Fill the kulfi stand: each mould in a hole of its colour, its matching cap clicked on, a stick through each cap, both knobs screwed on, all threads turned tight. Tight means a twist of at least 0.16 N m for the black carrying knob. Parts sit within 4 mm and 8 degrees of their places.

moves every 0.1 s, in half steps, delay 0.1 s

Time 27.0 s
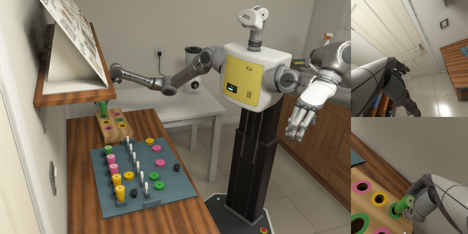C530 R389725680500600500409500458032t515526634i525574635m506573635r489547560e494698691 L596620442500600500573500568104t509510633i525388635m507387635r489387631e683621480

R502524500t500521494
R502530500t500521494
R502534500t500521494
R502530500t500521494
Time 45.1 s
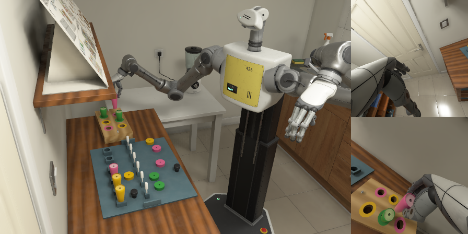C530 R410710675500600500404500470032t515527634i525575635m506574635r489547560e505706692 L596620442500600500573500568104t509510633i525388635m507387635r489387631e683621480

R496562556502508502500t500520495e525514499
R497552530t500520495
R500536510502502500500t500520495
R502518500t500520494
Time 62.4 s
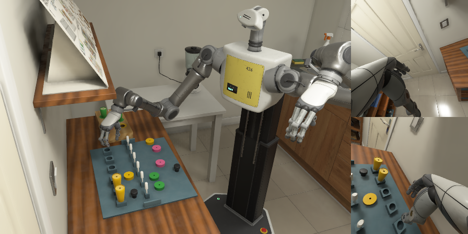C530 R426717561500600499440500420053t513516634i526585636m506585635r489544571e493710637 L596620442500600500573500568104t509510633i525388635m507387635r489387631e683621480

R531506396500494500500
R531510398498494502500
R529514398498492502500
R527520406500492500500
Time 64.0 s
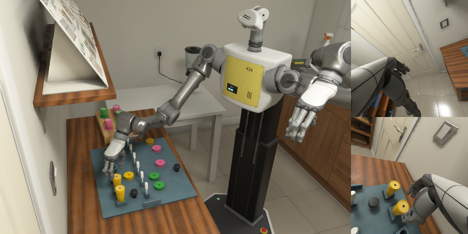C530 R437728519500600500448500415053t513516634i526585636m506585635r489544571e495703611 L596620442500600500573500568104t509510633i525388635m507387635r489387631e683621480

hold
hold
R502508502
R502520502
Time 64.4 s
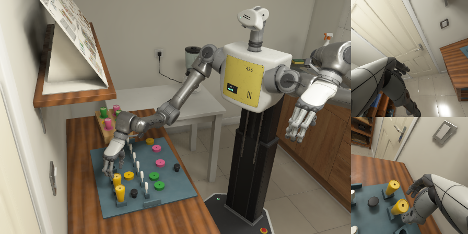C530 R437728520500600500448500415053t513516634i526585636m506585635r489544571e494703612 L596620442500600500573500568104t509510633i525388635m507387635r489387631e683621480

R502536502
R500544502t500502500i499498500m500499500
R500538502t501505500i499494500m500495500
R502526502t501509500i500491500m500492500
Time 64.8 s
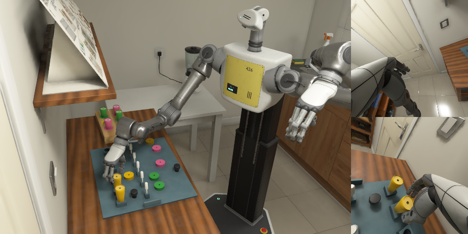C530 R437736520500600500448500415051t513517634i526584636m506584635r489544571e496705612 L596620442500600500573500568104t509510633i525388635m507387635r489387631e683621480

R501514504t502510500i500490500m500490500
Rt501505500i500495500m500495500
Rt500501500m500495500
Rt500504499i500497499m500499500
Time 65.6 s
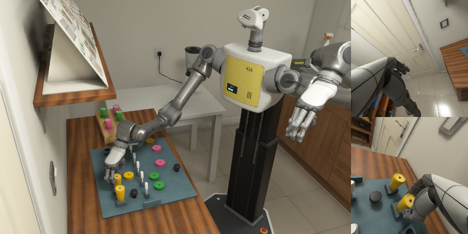C530 R437739520500600500448500415032t515527634i526575635m506574635r489544569e497705613 L596620442500600500573500568104t509510633i525388635m507387635r489387631e683621480

R502484502t501520494m500491497r500500497
R501470504t501520494r500500497
R498450508t501520495r500500497
R496436520t501520495r500501497
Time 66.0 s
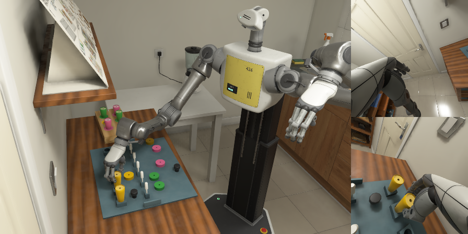C530 R437735520500600500448500415031t515527634i527575635m507574635r489544565e496705613 L596620442500600500573500568104t509510633i525388635m507387635r489387631e683621480

R488432546500504500500t501520495r500501497
R477438575500506498500t501520494r500501497
R473448594500508498500t501520494r500501498
R470454602500510498500t502520494
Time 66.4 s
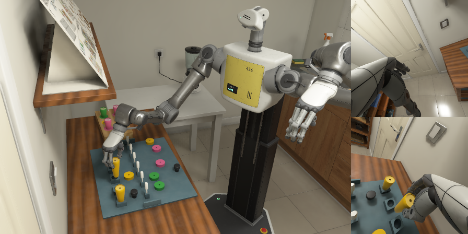C530 R433721531500600500445499416032t515527634i527575635m507574635r489545562e493704617 L596620442500600501573500568104t509510633i525388635m507387635r489387631e683621480

R469460606500510498500t501520495r500502499
R471464606502510498500t501520495
R470470608502510498500t502520495
R468474610500508500500t502520495
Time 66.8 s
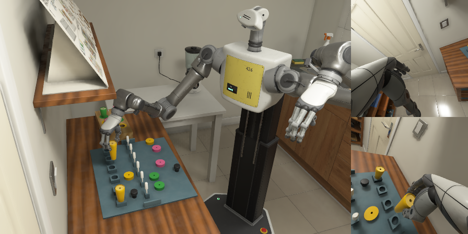C530 R427713553500600500439500421032t515527634i527575635m507574635r489547560e490706630 L596620442500600500573500568104t509510633i525388635m507387635r489387631e683621480

R468476610500508500500t502520494
R467478612502510498500t502520494
R467480612502510498500t502520495
R468482610500510500500t502520495
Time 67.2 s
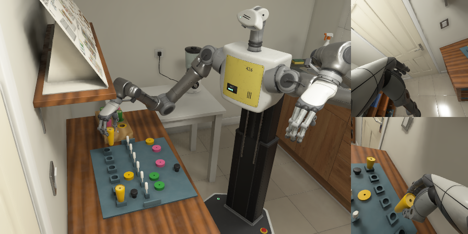C530 R421708576500600500434500425031t515527634i527575635m507574635r489547560e488706645 L596620442500600500573500568104t509510633i525388635m507387635r489387631e683621480

R470484608500510500500t502520495
R470486610500510498500t502520495
R470490610500510498500t502520495
R470492610500510500500t502520495
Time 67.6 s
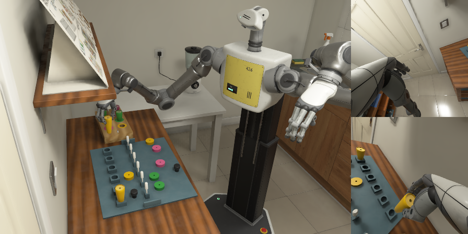C530 R414705600500600499429500430032t515527634i527575635m507574635r489547560e488705659 L596620442500600500573500568104t509510633i525388635m507387635r489387631e683621480

R470494610502510500500t502520495e506492548
R470496610502510500500t502520494
R470502608500510500500t502520494
R470506608500510500500t502520495
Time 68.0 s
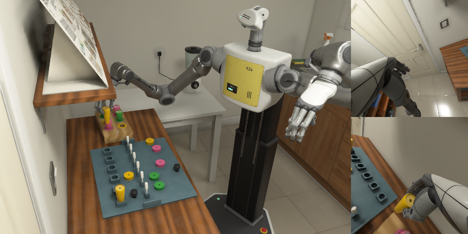C530 R407705623500600500424500435031t515527634i527575635m507574635r489547560e489704671 L596620442500600500573500568104t509510633i525388635m507387635r489387631e683621480

R470512608502510500500t502520495i498487497
R470520608502510500500t502520495
R471530604500510500500t502520495
R475540597500510500500t502521494
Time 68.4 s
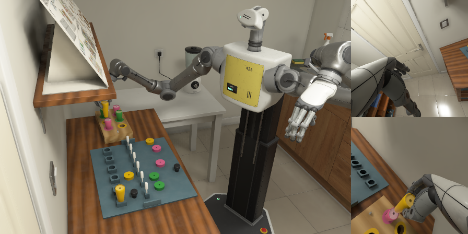C530 R401708646500600500419500441032t515527634i527575635m507574635r489547560e492701682 L596620442500600500573500568104t509510633i525388635m507387635r489387631e683621480

R480554580502508500500t502521494
R485562558t502521494
R493552531502502502500t502521494e513514497
R499536512t502521494
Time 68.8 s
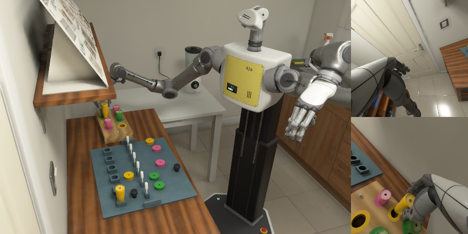C530 R396720662501600500417501445031t515527634i527575635m507574635r489547560e495701688 L596620443500600500573500568104t509510633i525388635m507387635r489387631e683621480

R502516502t502521494
Rt502521495
Rt502521495
Rt502521494
Rt502521494
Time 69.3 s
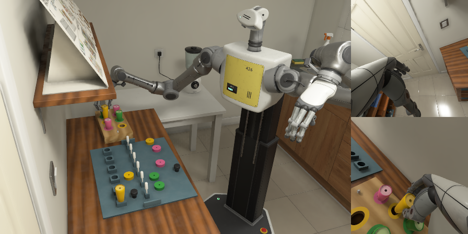C530 R396724662500600500416500445031t515527634i527575635m507574635r489547560e497703687 L596620442500600500573500568104t509510633i525388635m507387635r489387631e683621480

Rt502521494
R502498498t502521494
R503498497t502521494
Rt502521494
Rt502521494
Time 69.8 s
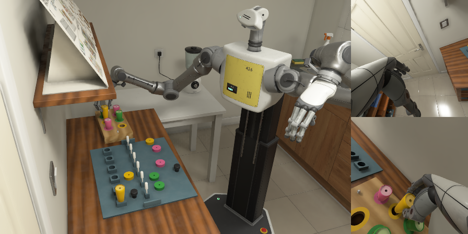C530 R396724662500600500416500445031t515527634i527575635m507574635r489547560e497703687 L596620442500600500573500568104t509510633i525388635m507387635r489387631e683621480

Rt502521494
Rt502521494
R503502503t502521494
R503512503498500500500t502521494i497488497
R503520503t502521494
R502524502t502521494
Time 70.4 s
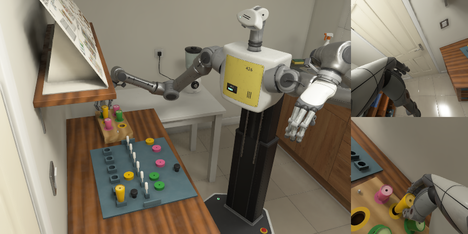C530 R396725662500600500416500445031t515527634i526575635m507574635r489547560e497703687 L596620442500600500573500568104t509510633i525388635m507387635r489387631e683621480

R502530502t502521494
R502536500t502521494
R504536501t502521494
R502530500t502521494
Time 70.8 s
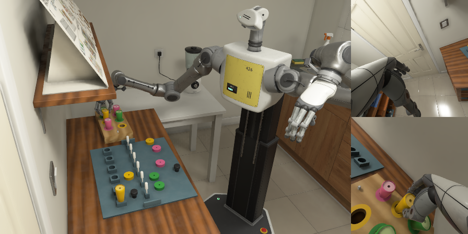C530 R396732662500600499416500445032t515527634i525575635m507574635r489547560e499705686 L596620442500600500573500568104t509510633i525388635m507387635r489387631e683621480

R502518502t502521494
R502506500t502521494
Rt502521494
Rt502520494
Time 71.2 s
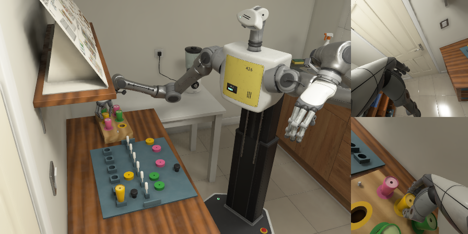C530 R396737662500600499416500445032t515527634i525575635m507574635r489547560e500706685 L596620442500600500573500568104t509510633i525388635m507387635r489387631e683621480

Rt502520494
Rt501510498i499494499m500496499
R502496502t500500501i500500501m500500501
R502494502t500499500i500501500m500501500
hold
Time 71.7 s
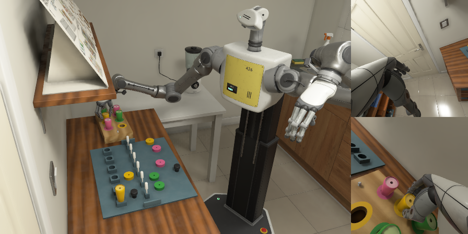C530 R396737662500600499416500445034t514525634i525576636m507575635r489547560e500706685 L596620442500600500573500568104t509510633i525388635m507387635r489387631e683621480

Rt500500499i500501499m500501499
Rm500501500
Rt499496500i500505500m500505500
Rt499491500i500508500m500508500r500498505
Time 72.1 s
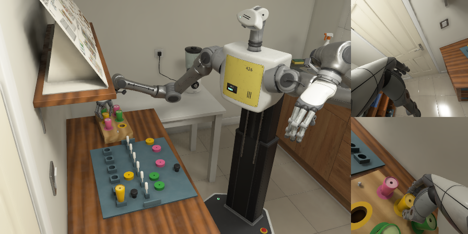C530 R396736662500600499416500445037t514524634i525578635m507576635r489547560e500706685 L596620442500600500573500568104t509510633i525388635m507387635r489387631e683621480

R502492500t499492500m500508500
R502478500t499496500r500499506
R502462498i500501500r500499506
R503448495r500499505
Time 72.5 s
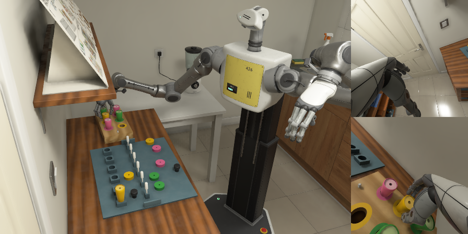C530 R396733662500600499416500445052t513516634i525585635m507585635r489545566e500706686 L596620442500600500573500568104t509510633i525388635m507387635r489387631e683621480

R510442474498498500500r500499504
R521446441498494500500r500499502
R527458416500492500500
R530468402500492500500e489512457
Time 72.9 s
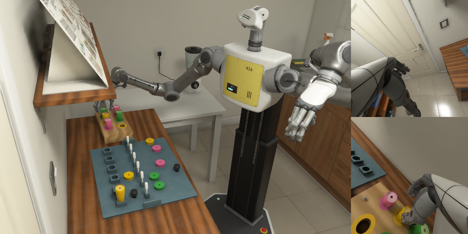C530 R399722653500600499418499443052t513516634i525585635m507585635r489544571e498704685 L596620443500600500573500568104t509510633i525388635m507387635r489387631e683621480

R533476395500490500500e490514451
R534480393500490500500e490512451
R533484395500490498500e488510450
R533488395498490498500e489510446
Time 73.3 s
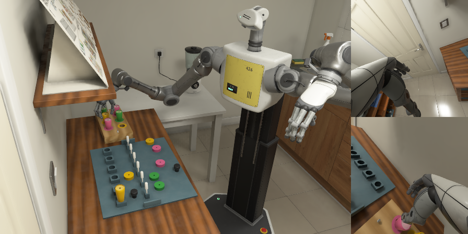C530 R406718630500600500422499438052t513516634i525585635m507585635r489543571e496707676 L596620442500600500573500568104t509510633i525388635m507387635r489387631e683621480

R533488395498490500500e490510444
R533490395500490500500e490508443
R533494397500490500500e490506441
R533494395498490500500
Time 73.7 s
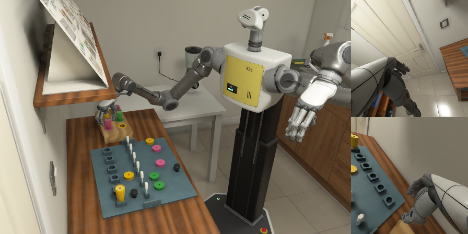C530 R413716607500600500427500432052t513516634i525585635m507585635r489543571e494709664 L596620442500600500573500568104t509510633i525388635m507387635r489387631e683621480

R533494395498490500500
R533496395500490500500
R533500395500490500500
R533500397498490500500
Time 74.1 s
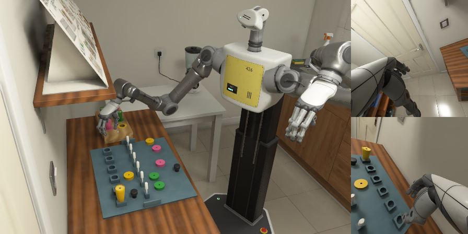C530 R419715583500600500432500427052t513516634i525585635m507585635r489543571e492710651 L596620442500600500573500568104t509510633i525388635m507387635r489387631e683621480

R533500397498488500500
R533500397500490502500
R533502395500490502500
R533504395498490500500
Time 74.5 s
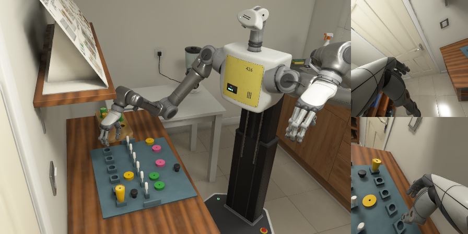C530 R426716560500600500438500422052t513516634i525585635m507585635r489543571e492709637 L596620442500600500573500568104t509510633i525388635m507387635r489387631e683621480

R533506397498490500500
R532506399498490502500
R532508399498490502500
R531510398498490500500
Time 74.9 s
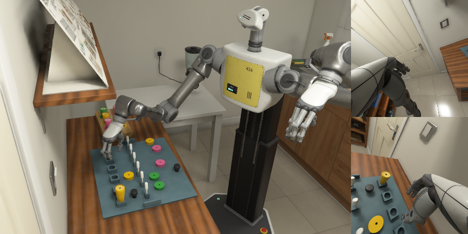C530 R433718537500600500444500417052t513516634i525585635m507585635r489543571e492706622 L596620442500600500573500568104t509510633i525388635m507387635r489387631e683621480

R533514397500490500500
R532516399500492502500e499466440
R531520404498492502500e493464449
R527526414498492502500e489462459
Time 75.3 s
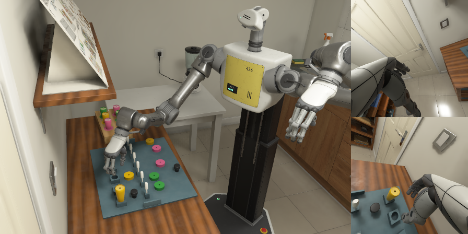C530 R441722511500600501450501413052t513517634i525585635m507585635r489543571e492698605 L596620442500600500573500568104t509510633i525388635m507387635r489387631e683621480

R520530435498494502500e494472464
R510526465e496484481
R505518487496498499500e495492495
R500506500
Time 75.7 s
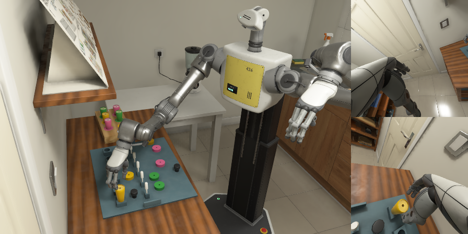C530 R444727501500600501453501412052t513517634i525585635m507585635r489543571e491694601 L596620442500600500573500568104t509510633i525388635m507387635r489387631e683621480

hold
hold
hold
hold
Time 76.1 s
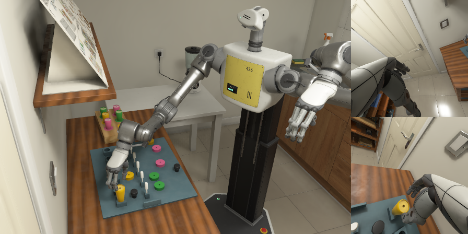C530 R444728500500600500453500412052t513517634i525585635m507585635r489543571e491694601 L596620442500600500573500568104t509510633i525388635m507387635r489387631e683621480

hold
R499498506
hold
hold
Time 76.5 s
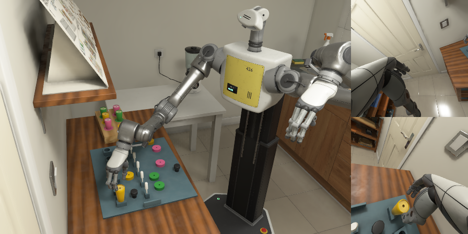C530 R444728501500600500453500412052t513517634i525585635m507585635r489543571e491694601 L596620442500600500573500568104t509510633i525388635m507387635r489387631e683621480

R501498504
hold
R499500504
R499508504
R502518502
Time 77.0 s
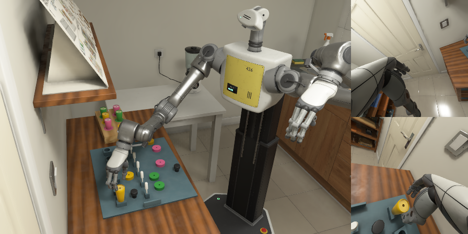C530 R443728501500600500453500412052t513517634i525585635m507585635r489543571e491694602 L596620442500600500573500568104t509510633i525388635m507387635r489387631e683621480

R502534502
R500544502t500502500i500498500m500499500
R499540504t501505500i500495500m500495500
R501526504t501508500i500492500m500492500e498498502
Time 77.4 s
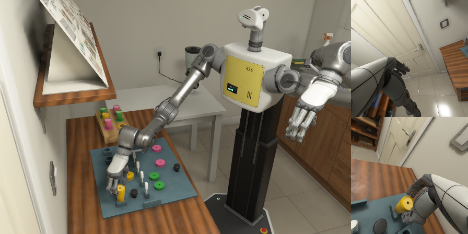C530 R443737501500600500453500412049t513518634i525583635m507584635r489543571e493696602 L596620442500600500573500568104t509510633i525388635m507387635r489387631e683621480

R501512504t502510500i500490500m500490500e493494503
Rt500501500i500499500m500500501
Rt500507498i500497499m500497499r500500499
Rt501515497i499493499m500494498r500500497
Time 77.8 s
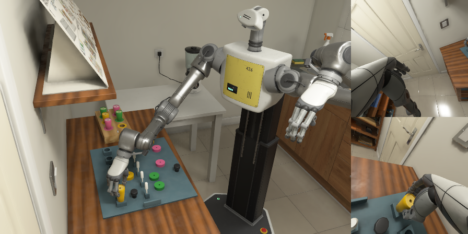C530 R443739501500600500453500412037t514524634i526578635m507578635r489543571e492696603 L596620442500600500573500568104t509510633i525388635m507387635r489387631e683621480

Rt502521495i499489498m500489497
Rt501519496i499489498r500500497
Rt501519495i499488497m500490497r500500497
R501496504t501519495r500500497
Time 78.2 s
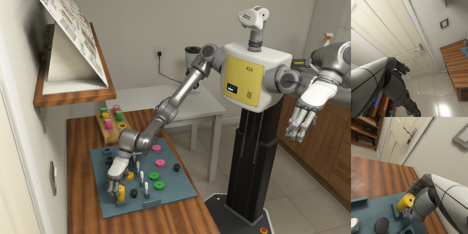C530 R444739501500600500453500412032t515528634i526576635m507575635r489543568e492696603 L596620442500600500573500568104t509510633i525388635m507387635r489387631e683621480

R502484502t501519495r500500497
R499470504t501520495r500501497
R498456508t501520495r500501497
R498448518t501520494r500501497
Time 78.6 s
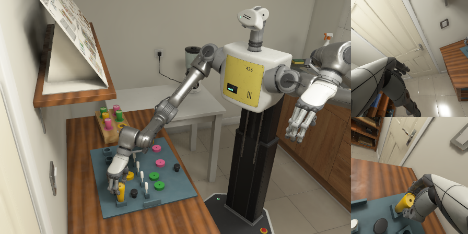C530 R443735501500600500453500412032t515527634i526576635m507575635r489544564e491695603 L596620442500600500573500568104t509510633i525388635m507387635r489387631e683621480

R494450544500502500500t501520494
R490456574t501520494r500501498
R487464597500504498500t501520495
R485472607500504498500t501519495r500502499
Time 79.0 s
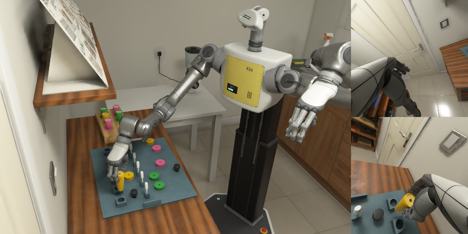C530 R442725512499600499452499412032t515528634i526576635m507575635r489545561e488697610 L596620442500600501573500568104t509510633i525388635m507387635r489387631e683621480

R484478611500504498500t501519495
R484480611502504498500t501520494
R484482611502504498500t501520494e483508588
R486486612502504498500t501520495e483502595
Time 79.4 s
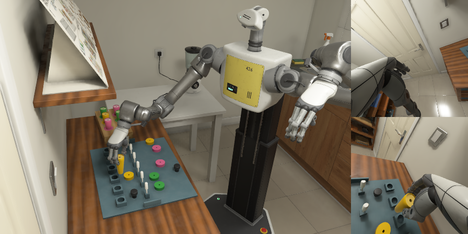C530 R439720535499600499449499414032t515527634i526576635m507575635r489547560e486702628 L596620442500600500573500568104t509510633i525388635m507387635r489387631e683621480

R483488613500504498500t501520495
R483488615500506498500t501520495
R485490613t501520494
R483492613502504498500t501520494
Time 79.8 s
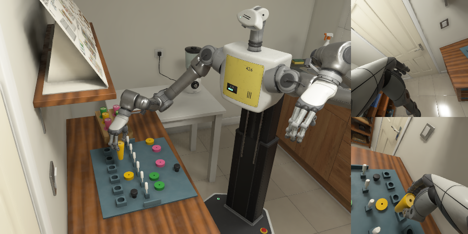C530 R436717559499600499446499416032t515527634i526576635m507575635r489547560e485703649 L596620442500600500573500568104t509510633i525388635m507387635r489387631e683621480

R483492613500504498500t502520494
R483494613500504498500t501520494
R483496613500506498500t501520495
R485496613t502520495
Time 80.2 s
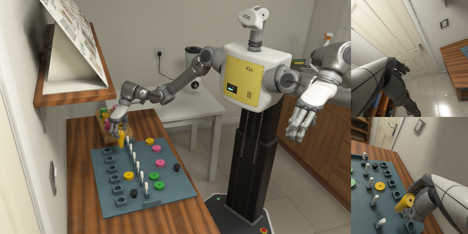C530 R432716583500600499444499417032t515528634i526576635m507575635r489547560e488703669 L596620442500600500573500568104t509510633i525388635m507387635r489387631e683621480

R485496613502504500500t502520495
R483498613502506500500t502520494e529488574
R484500611t502520494
R486502612500504498500t502520494m499491497
